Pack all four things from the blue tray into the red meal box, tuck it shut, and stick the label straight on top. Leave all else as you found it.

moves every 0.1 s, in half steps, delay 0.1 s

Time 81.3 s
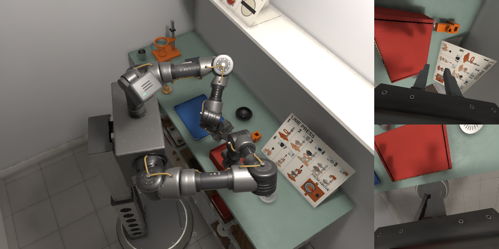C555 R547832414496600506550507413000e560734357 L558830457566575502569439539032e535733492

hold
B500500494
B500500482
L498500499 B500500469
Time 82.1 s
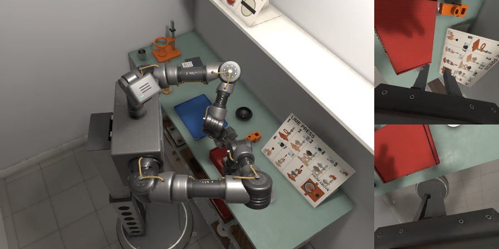C555 R545832398497600507536507407000e548734337 L562830439566575492574439529032e547733474

B500500425
R498500499 B500500422
L499498497 B500500421
B500500422
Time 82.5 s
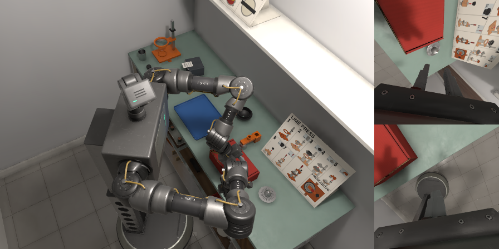C555 R538832374499600507515507401000e527734313 L564830410562575478578439512032e557733448

L498498499 B500500428
R499498502 B500500433
B500500441
L500500504 B500500449
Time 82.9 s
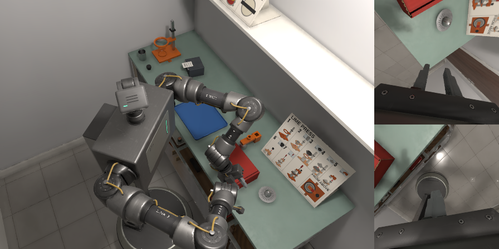C555 R527832353500600508494508400000e504734297 L560830383556575465579439495032e561733422

B500500461
R501500503 L501500503 B500500473
B500500485
R503500504 L502500505 B496500495
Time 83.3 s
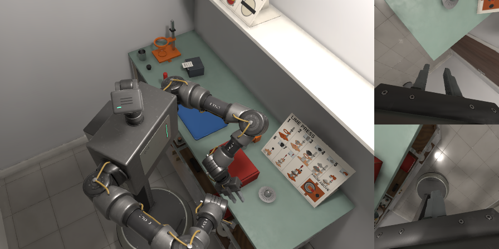C555 R520832344501600507483508402000e493734292 L555830370552575460578439487032e561733412

B484500500
B469500501
B456500500
B449500500
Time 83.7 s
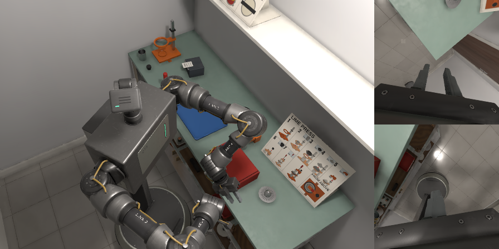C555 R514833348500600508483508402000e483734297 L550831374552576460578439486032e551733417

B446500500
B452500500
B465500500
B481500500
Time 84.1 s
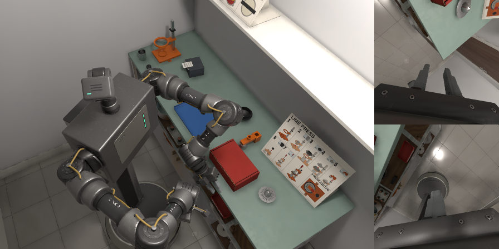C555 R491831360502600507483507402000e466734307 L527829386553574459577438487032e533733427

B495500503
B501500511
B501500523
R499498506 L497498505 B500500536
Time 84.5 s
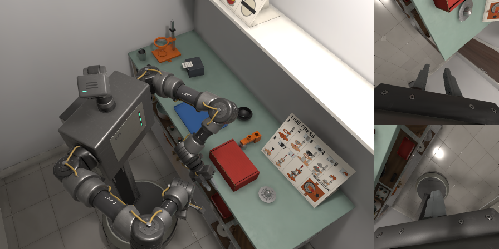C555 R493832361501600508485508401000e469734309 L528831388553575461578439488032e532733431

B500500547
L500498509 B500500555
R503500504 L504500505500498500500 B500500563
B500500570
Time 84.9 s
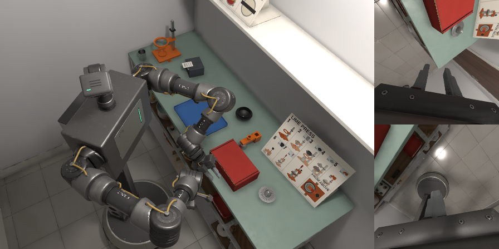C555 R502832375500600507499507400000e488734321 L533830407558575468579438500032e531733451

B500500575
B500500579
B500500579
B500500579
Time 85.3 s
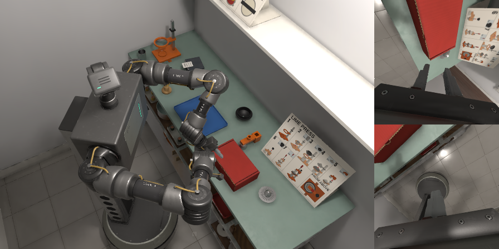C555 R513832398498600507522507403000e511734342 L536830436564575483577438518032e523733478

B500500577
B500500573
B500500567
B500500560
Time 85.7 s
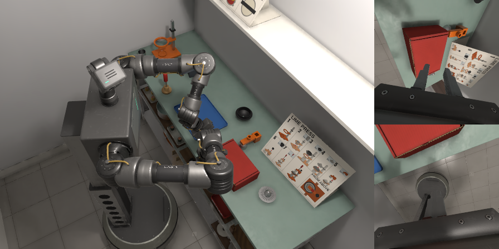C555 R518832422497600507543507410000e528734367 L532830464566575497571439534032e511733502

L498500499 B500500551
B500500541
B500500530
R500500496 L500500496 B500500518
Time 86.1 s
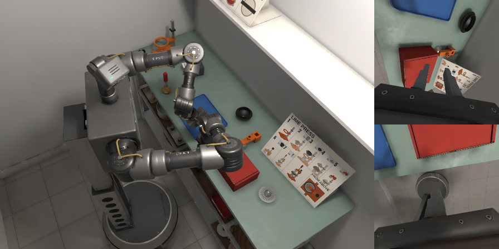C555 R518832438496600506555507417000e536734383 L526830482566575507565438544032e501733515

hold
R501500494 L501500494
L502498497
L500498500500502500500
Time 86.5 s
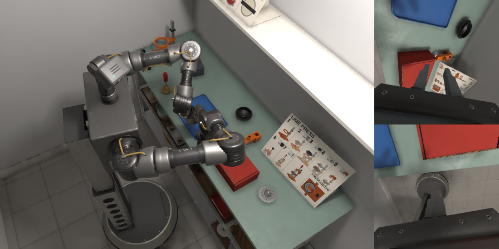C555 R518832440496600506557507418000e536734384 L525830483566575509564438545032e500733516

hold
hold
hold
hold
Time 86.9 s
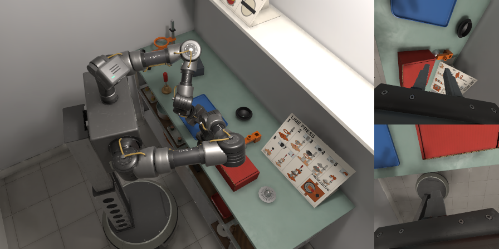C555 R518832440496600506557507418000e536734384 L525830484566575508565438545032e500733516

R503500499 L498500503
R520506502 L492498535501502498500
R537514507 L484498574504502497500
R551520510 L478498606504504497500e456518640
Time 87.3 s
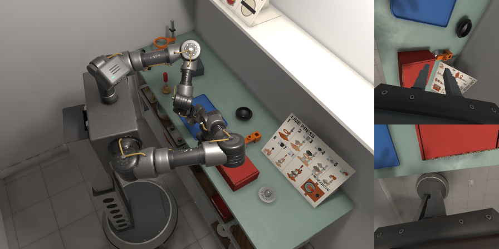C555 R521833439496600506557507418000e536735384 L524830488566574508565438544032e498733524

R559522512 L474498621504506497500e425530685
R562522512500502500500 L471498626504506497500e389540708
R563522510 L470498625505504496500e349550707
R562522507501504498500 L471496619503504495500e313556693
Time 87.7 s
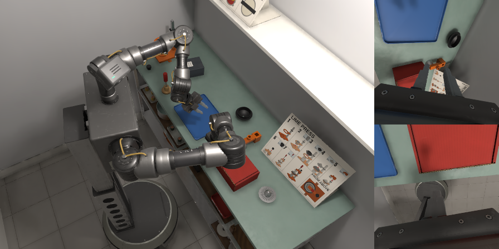C555 R533837442495600506556508418000e537738384 L519830512568573508565436540032e478741563

R561522506501504498500 L473494620503506495500
R560522508501504498500 L473494620505506496500
R566522509499504497500 L474492625506506494500
R567524507498506499500 L474492625504506493500
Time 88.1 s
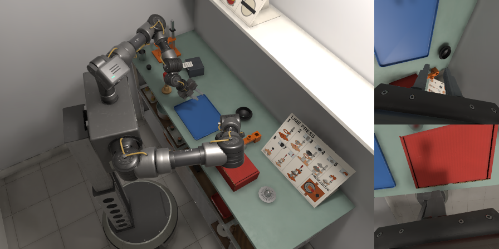C555 R545842443496600506554508416000e536742388 L513829537570571509565433536032e438750589

R565524506500506500500 L474494625503506495500e349502533
R566522509 L472496624503508495500e368492520
R566524509501504498500 L471500623503506495500e387490510
R560522508501504498500 L461510620505506496500
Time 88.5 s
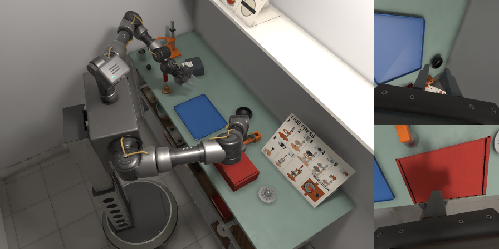C555 R559847445496600506552507415000e535747395 L508828562572569507564430532032e411750595

R553518507499504497500 L453520618505506496500
R532512504 L446532610505506496500
L440540604505504496500
R503500499 L435544601505504496500
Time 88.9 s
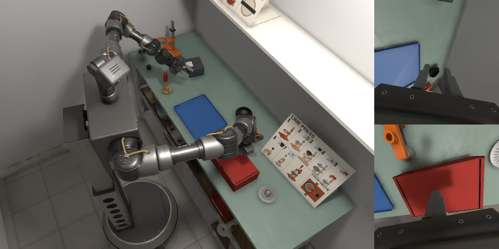C555 R568850446497600506550507414000e533751401 L499833586575566506563427527032e395750594

L436542599503504495500
L437542602503504495500
L437544602505504496500
L436546604505504496500
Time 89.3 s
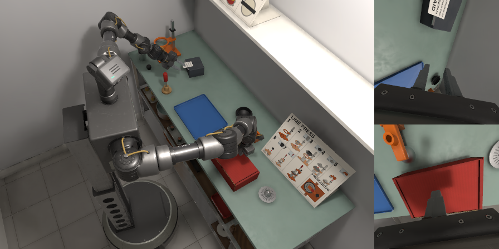C555 R568850446497600506550507414000e533751401 L486842607577564505561424523032e390751593

L437544602505504496500
L441540593505504496500
L449534579505504496500e524544497
L468522549
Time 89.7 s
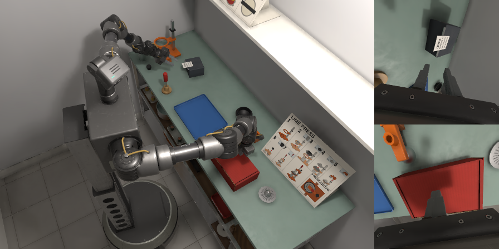C555 R568850446497600506550506414000e533751401 L474850627579561504559422519032e395758593

L487510520
L500500504
hold
hold
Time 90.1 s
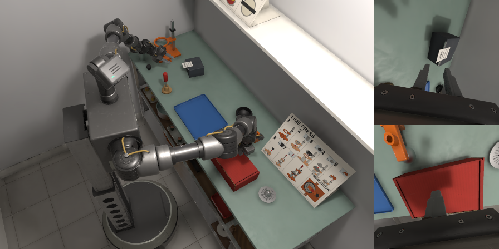C555 R568850446497600506550506414000e533751401 L471853632580560505559421518032e396760593

hold
L519520506505500487500
L538540510507502474500
L543548505507504472500
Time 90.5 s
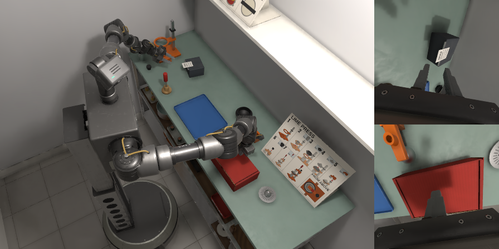C555 R568850446497600506550506414000e533751401 L473855632583556506554418516032e402769591

L537538504506504476500
L536528502508502477500
L531524501506500481500e535634424
L530524503505498487500e543602430
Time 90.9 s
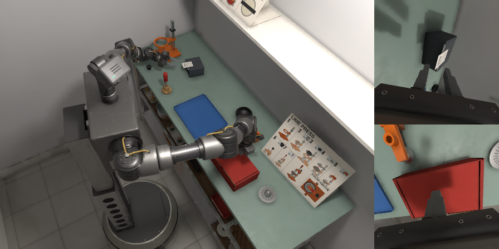C555 R568850446497600506550506414000e533751401 L481862633591541505540409511032e409797579

L533518507e545556456
L544510504
L541504504
L528502504
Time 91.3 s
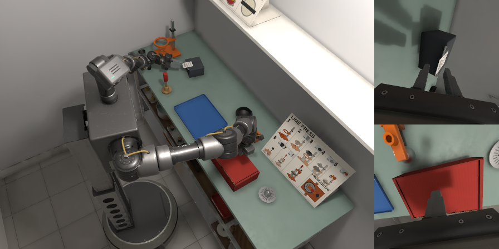C555 R568850446497600506550506414000e533751401 L489865634593537506536407510032e417804573

L512500502e508496502
L504498500e500494504
Le498496503
hold
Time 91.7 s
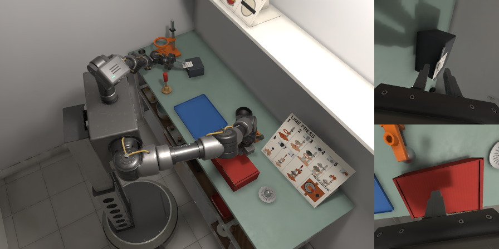C555 R568850446497600506550506414000e533751401 L491865634593537506536407510032e418803573

L500500500500500500467
hold
hold
hold
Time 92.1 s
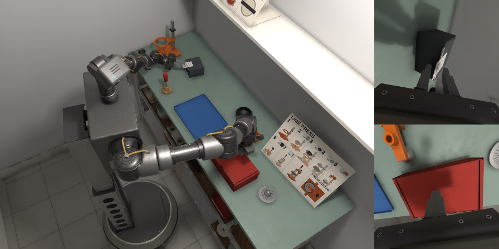C555 R568850446497600506550506414000e533751401 L491865634593537506536407510011e418803573

hold
hold
L496502500e485490510
L486492497e462470527
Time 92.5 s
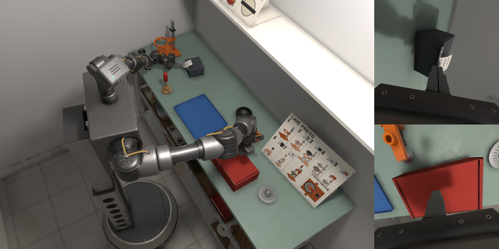C555 R568850446497600506550507414000e533751401 L491865634593537507536407510000e417803574

L479474493498502503500e443430553
L472462489497500510500
L465454490496500516500
L459450491494500519500
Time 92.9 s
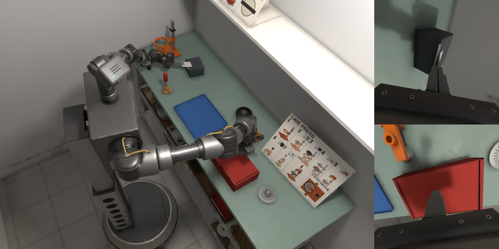C555 R568850446497600506550506414000e533751401 L487860633591541506540409511000e406784586

L471460491495500518500
L485480494
hold
hold
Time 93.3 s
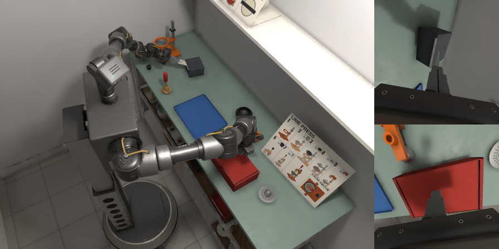C555 R568850446497600506550507414000e533751401 L482854632587549506548413513000e401771591

hold
hold
hold
L501498498
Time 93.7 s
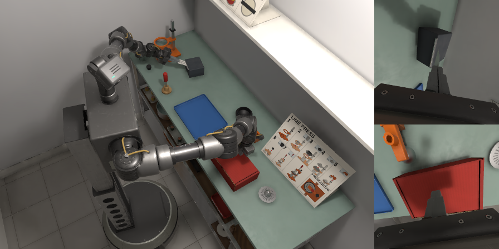C555 R568850446497600506550506414000e533751401 L482854632587549505548413513000e401771591

hold
L501498498
hold
hold
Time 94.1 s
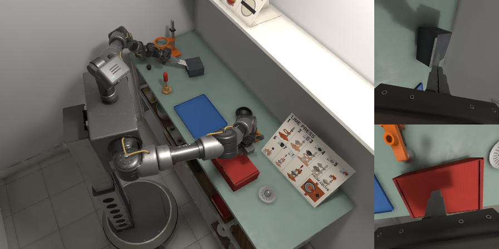C555 R568850446497600506550506414000e533751401 L482853632587549505548413513000e401771591

L500500500
L502496497
L510474478499498502500
L518446455498496503500
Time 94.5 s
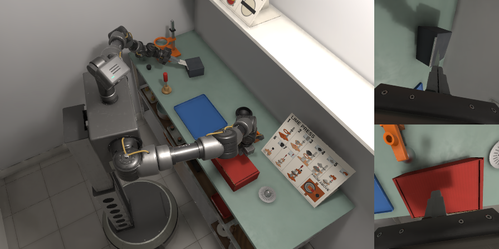C555 R568850446497600506550506414000e533751401 L483852630587550506549414514000e400768592

L526422432497496505500
L529412418499496506500
L536412410499494506500
L542424409497494505500
